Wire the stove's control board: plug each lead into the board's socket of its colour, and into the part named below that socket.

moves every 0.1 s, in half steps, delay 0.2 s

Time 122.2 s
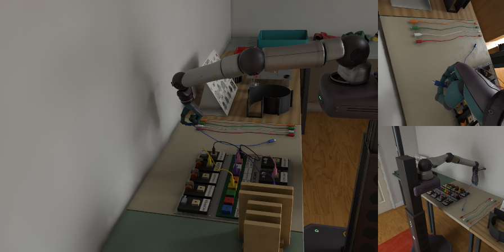C527 R487690617462591486585540533002t518534606i518558607m506545563r490543556l478542551e553600566

R449508389468594512500
R447512388469594510500
R446516386469594508500
R451516382467594506500
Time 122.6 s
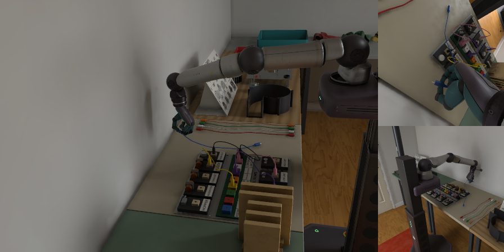C527 R477689599449586494584548475002t518534606i518558607m506545563r490543556l478542551e553600569

R474510381463594507500
R498500381461592508500
R530492385462588512500t501508496i502492496e509394413
R553486392462582514500e519380423
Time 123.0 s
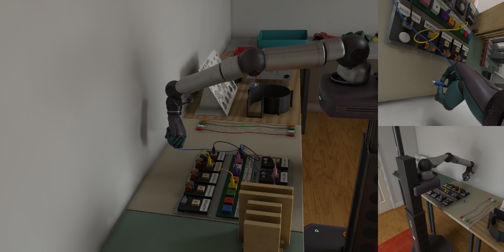C527 R469691579446584507553540426002t518534606i518558607m506545563r490543556l478542551e553600564

R566486403465578517500
R568492412468574519500
R566498417470570520500e527420475
R561508424474566521500
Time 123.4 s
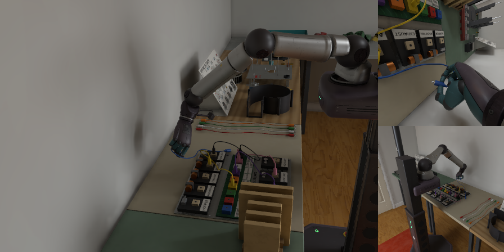C527 R477689560444582516506523403002t518534606i520557608m506545563r490543556l478542551e556580549

R555518434478562520500
R549526442483560521500
R540532448486560524500t501505498i500494497
R532544457489562528500i500494498
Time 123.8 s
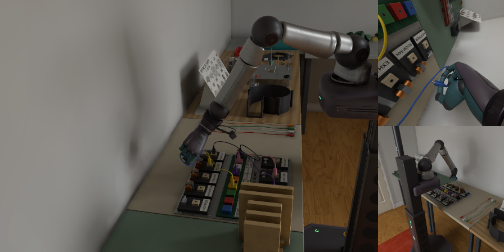C527 R487691547443578526466506406002t518534606i520557608m506545563r490543556l478542551e560569543

R527556468492560527500i500494497
R520562480495546522500t501507497i501493497
R512560491498528515500i501492496
R506540499
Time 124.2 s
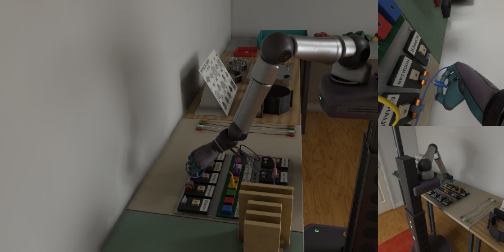C527 R492699540444572541435493424002t518534606i518558608m506545563r490543556l478542551e565578525

R502520500t500504498i501495498
Ri501496498
Rm500500501r500500501l501499501
hold
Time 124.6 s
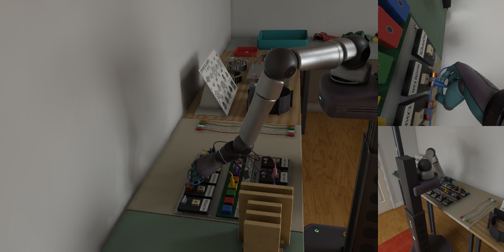C527 R494706539444570546430490430002t518534606i518557608m506545563r490543556l478542551e566588519

Rm500500502r500499501
hold
hold
R500496502
hold
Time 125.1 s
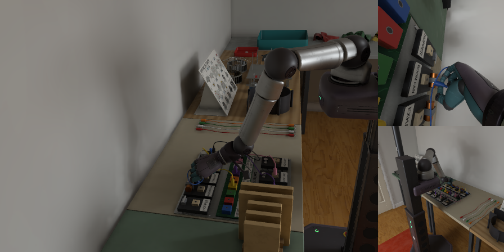C527 R493706539444569545430490430002t517534606i519558608m506545565r490542558l479541552e566589518

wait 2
R507504496
R511510493
R514516490
R511516493
R511512495
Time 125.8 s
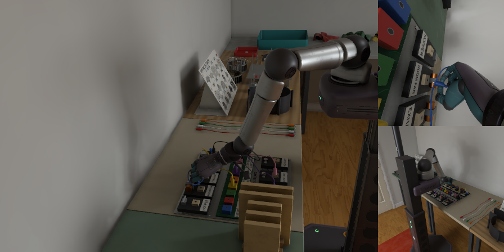C527 R494707539444570545430490430002t517534606i519558608m506545565r490542558l479541552e567589518

R511504493
R514498490
R515498488
R514498490i501495498
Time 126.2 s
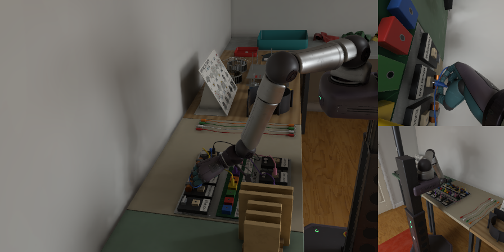C527 R495709537444569545430490430002t517534606i519558608m506545565r490542558l479541552e567591517

Rt501505498i501494497m500500499
Rt501506498i501493497r500501499l500501499
Rt501504499i500495498
hold
